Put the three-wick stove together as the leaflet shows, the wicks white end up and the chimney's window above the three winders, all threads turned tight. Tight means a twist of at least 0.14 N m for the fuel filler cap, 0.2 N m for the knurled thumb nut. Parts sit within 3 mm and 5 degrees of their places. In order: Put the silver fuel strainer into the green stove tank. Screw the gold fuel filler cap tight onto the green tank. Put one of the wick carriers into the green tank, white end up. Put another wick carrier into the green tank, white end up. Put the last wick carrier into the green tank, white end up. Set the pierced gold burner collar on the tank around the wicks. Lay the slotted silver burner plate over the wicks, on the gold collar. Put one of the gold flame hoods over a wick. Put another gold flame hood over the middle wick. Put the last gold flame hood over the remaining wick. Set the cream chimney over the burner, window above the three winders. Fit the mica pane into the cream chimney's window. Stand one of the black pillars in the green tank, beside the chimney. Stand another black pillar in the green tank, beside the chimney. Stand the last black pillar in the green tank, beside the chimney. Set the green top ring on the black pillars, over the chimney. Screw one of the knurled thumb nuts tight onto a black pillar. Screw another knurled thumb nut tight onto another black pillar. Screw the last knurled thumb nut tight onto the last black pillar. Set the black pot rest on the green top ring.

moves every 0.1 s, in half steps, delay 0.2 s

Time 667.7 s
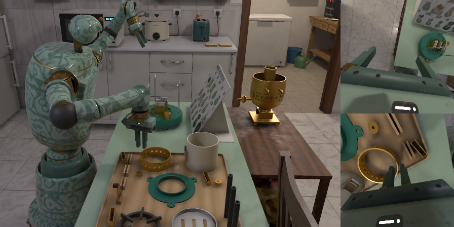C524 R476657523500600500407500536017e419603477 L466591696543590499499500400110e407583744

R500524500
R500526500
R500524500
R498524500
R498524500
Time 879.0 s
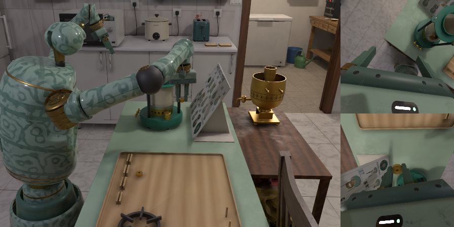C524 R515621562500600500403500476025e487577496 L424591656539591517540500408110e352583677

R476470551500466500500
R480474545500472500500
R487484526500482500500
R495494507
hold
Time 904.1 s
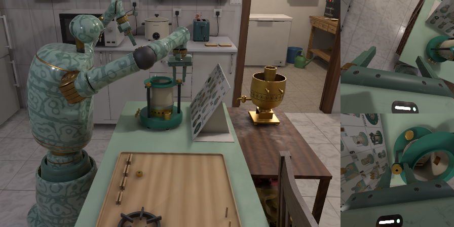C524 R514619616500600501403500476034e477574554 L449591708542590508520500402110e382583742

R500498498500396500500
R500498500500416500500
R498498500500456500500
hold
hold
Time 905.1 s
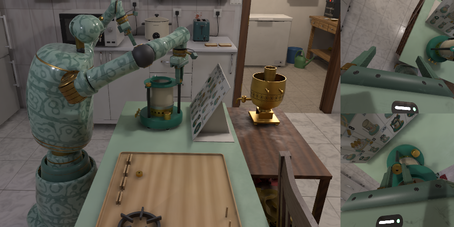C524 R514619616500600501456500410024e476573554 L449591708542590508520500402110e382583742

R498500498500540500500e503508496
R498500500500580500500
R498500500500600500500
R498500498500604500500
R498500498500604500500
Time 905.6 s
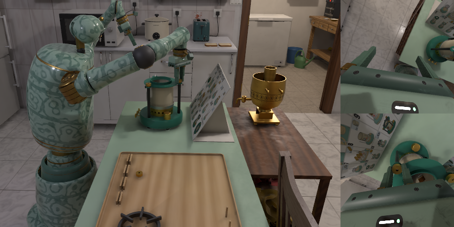C524 R514619616500600501432500427024e477574554 L449591708542591508520500402110e382583742

R498500498500604500500
R498500498500604500500
R498500498500606500500
R498500498500604500500e506514499 Le502500500
R496500499500604500500
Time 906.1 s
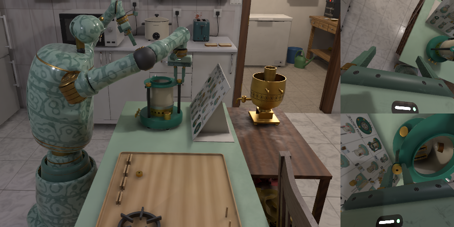C524 R514619616500600501404500526024e478575554 L449591708542591508520500402110e382583742

R496500499500604500500
R496500499500604500500
R496500499500604502500
R496500501500604502500
R496500501500604500500
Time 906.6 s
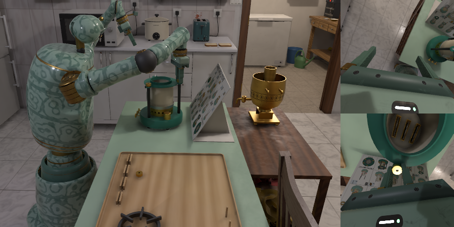C524 R514619616500600501469499595024e479578554 L449591708542591508520500402110e382583742

R496500501500604500500
R496500501500604500500
R496500501500604500500e506520501
R496500501500604502500
R496500501502604502500
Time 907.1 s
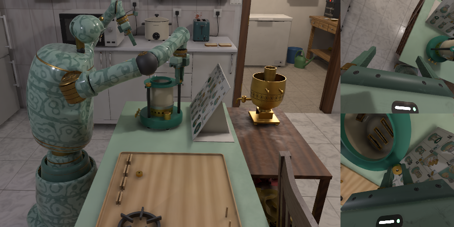C524 R514619616500600500562500578023e480580554 L449591708542591508520500402110e382583742

R496500501502604500500
R496500501500604500500
R496500501500604500500
R496500501500604500500
R496500501500604500500
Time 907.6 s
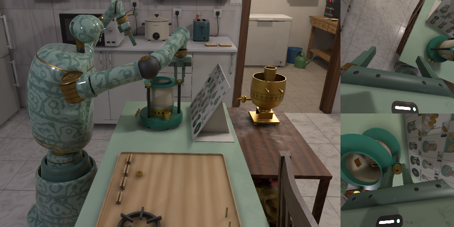C524 R514619616500600501600500491023e481585554 L449591708542591508520500402110e382583742

R496500501500604500500
R496500501500604500500
R496500501502598500500e507528507
R496500501502564500500
hold
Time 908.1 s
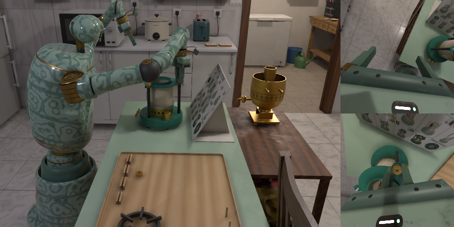C524 R514619616500600500548500412023e482588555 L449591708542591508520500402110e382583742

hold
hold
R496500501500500502511
hold
hold
R500498500
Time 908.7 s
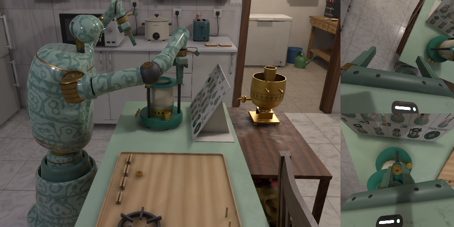C524 R514619616500600500530501405034e482591556 L449591708542591508520500402110e382583742

R500498500502478500500
R500498500500438500500
R500498498500408498500
R498498500500398498500
R498498498500398500500
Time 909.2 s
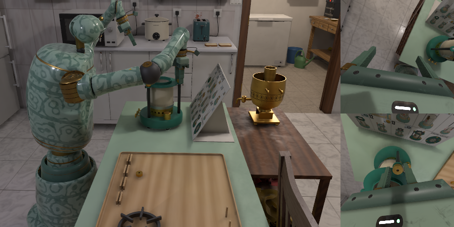C524 R514619616499600501550501413034e482590556 L449591708542591508520500402110e382583742

R500498500500398500500
R500500500500396500500
R498500500500396500500
R498498498500396500500
R500498498500398500500
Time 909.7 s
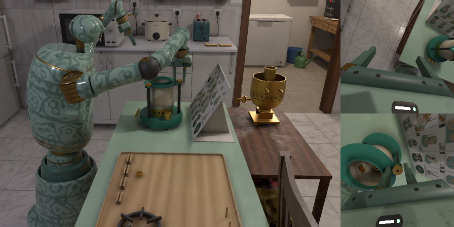C524 R514619616499600501600501492034e481585555 L449591708542590508520500402110e382583742

R500498498500398500500
R500498500500396500500
R498498500502396500500
R498498500502398500500
R500498498500396500500
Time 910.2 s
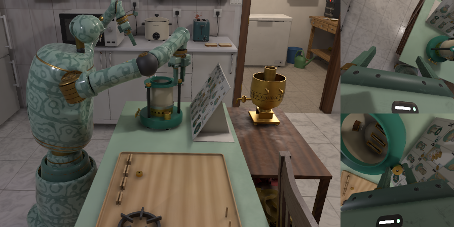C524 R514619616499600500569500572034e480581554 L449591708542591508520500402110e382583742

R500498498500396498500
R498498500500396498500
R498500500500396500500
R500498500500398500500
R500498500500398500500
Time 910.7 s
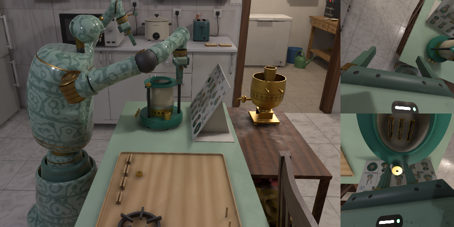C524 R514619616500600500469500595034e479578554 L449591708542590508520500402110e382583742

R498498498500396500500e499498496
R498498498502396500500
R500500500500396500500
R500498500500396500500
R498498500500396500500
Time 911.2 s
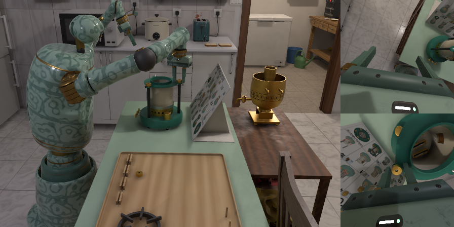C524 R514619616500600501407500536034e478576554 L449591708542590508520500402110e382583742

R498500500500398500500
R500500498500396500500
R500498498500396500500
R498498500500416500500
R498498500500458500500
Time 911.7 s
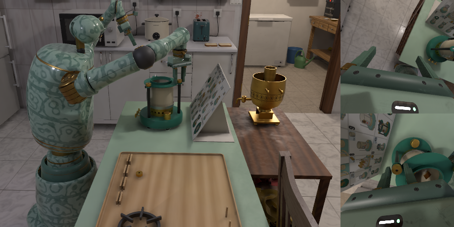C524 R514620616500600501424500435034e477574554 L449591708542590508520500402110e382583742

R500498500500488500500
hold
R498500498
hold
hold
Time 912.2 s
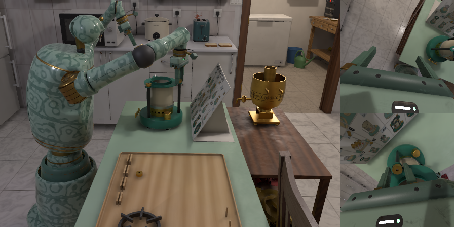C524 R514619616500600501455501411034e477573554 L449591708542591508520500402110e382583742

R498498500500500500466
hold
hold
hold
R498498500500522500500
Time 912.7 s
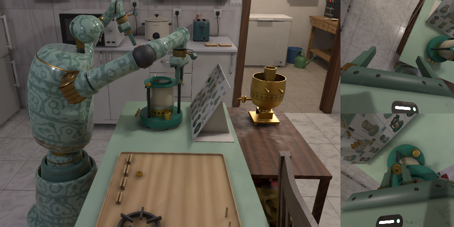C524 R514619616500600501454501411023e477573554 L449591708542591508520500402110e382583742

R498498500500564500500
R498498500500598500500
R498498498500608500500
R498498498500610500500
R498498498500610500500e508514499
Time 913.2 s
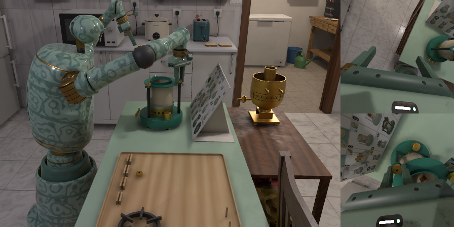C524 R514619616500600501422501438023e477574554 L449591708542591508520500402110e382583742

R498498498500610500500
R498498498500610500500
R496498499500610500500
R496498499500610500500
R496498499500608500500
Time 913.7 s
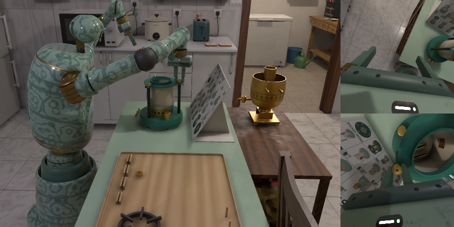C524 R514619616500600501403500526023e478576554 L449591708542591508520500402110e382583742

R496498499500610500500
R496498499500610500500
R496498501500610500500
R494498501500610500500
R494498501500610500500
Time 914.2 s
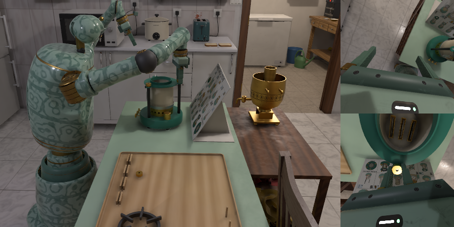C524 R514619616500600500483500599023e479578554 L449591708542591508520500402110e382583742

R494498501500610500500
R494498501502610500500
R496498501502612500500e508520501
R496498501500614502500
R498498500500614502500
